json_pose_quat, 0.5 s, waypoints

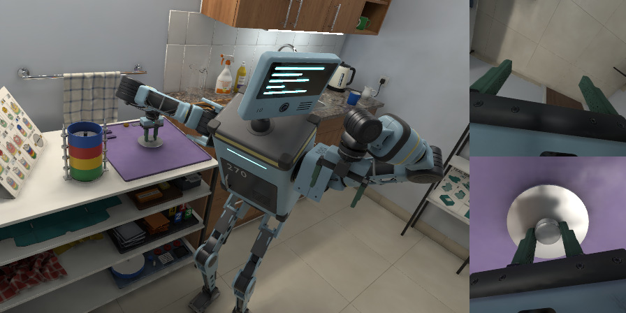R -17 -640 36, 0 0 -100, 96 -29 0, 39. L 304 341 426, 0 0 -100, 0 100 0, 110. Base. Camera 1134 427 921, -78 -38 -50, -53 82 20
{"right": {"position": [-0.017, -0.640, 0.036], "rotation": [0.000, 0.804, 0.595, -0.001], "gripper": 0.039}, "left": {"position": [0.304, 0.341, 0.426], "rotation": [0.001, 0.000, -1.000, 0.000], "gripper": 0.110}, "base": [0.000, 0.000, 0.000]}

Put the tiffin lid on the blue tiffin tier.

{"right": {"position": [0.038, -0.637, 0.135], "rotation": [0.002, 0.803, 0.596, -0.002], "gripper": 0.000}, "left": {"position": [0.304, 0.342, 0.425], "rotation": [0.000, -0.001, -1.000, 0.001]}}
